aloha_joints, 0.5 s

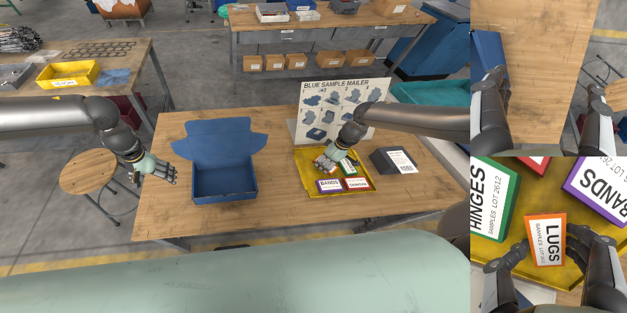R joints 89 61 -123 83 -56 3 -10, 496 -477 802, -1 -1 -100, -55 84 0, 56, tips 0 -39 145, 23 35 147, 0 34 147, -23 34 147. L joints 105 50 -122 119 -68 -2 66, 444 264 917, 0 2 -100, 0 100 2, 126, tips 0 76 145, 23 -73 146, 0 -74 146, -23 -74 146. Torso joints 774. Base. Head -6 56. Camera 125 -8 1489, 55 -6 -83, -10 -99 0
[1.839, 0.872, -2.137, 2.076, -1.189, -0.027, 1.147, 1.00, 0.000, 0.076, 0.145, 0.023, -0.073, 0.146, 0.000, -0.074, 0.146, -0.023, -0.074, 0.146, 1.556, 1.056, -2.154, 1.447, -0.984, 0.056, -0.170, 0.44, 0.000, -0.039, 0.145, 0.023, 0.035, 0.147, 0.000, 0.034, 0.147, -0.023, 0.034, 0.147, 0.774, 0.000, 0.000, 0.000, -0.105, 0.976]

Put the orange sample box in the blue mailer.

[1.840, 0.874, -2.137, 2.079, -1.189, -0.029, 1.148, 1.00, 0.000, 0.076, 0.145, 0.023, -0.074, 0.146, 0.000, -0.074, 0.147, -0.023, -0.074, 0.146, 1.627, 1.097, -2.131, 1.521, -1.068, 0.041, -0.151, 0.30, 0.000, -0.020, 0.141, 0.023, 0.025, 0.145, 0.000, 0.026, 0.145, -0.023, 0.026, 0.144, 0.774, 0.000, 0.000, 0.000, -0.103, 0.976]
